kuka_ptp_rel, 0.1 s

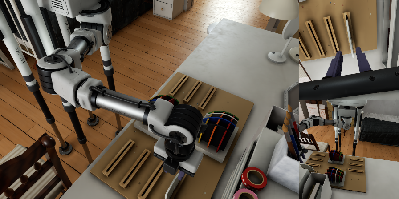R joints 70 103 -90 76 103 -93 -83, 751 -314 184, 0 1 -100, 100 -1 0, 31. Torso joints 565. Base. Camera 828 -584 773, -34 59 -73, 86 51 1

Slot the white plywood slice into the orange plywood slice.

PTP_REL {A1 -0.01, A2 -0.61, A3 -0.27, A4 0.11, A5 -0.50, A6 0.43, A7 0.40}
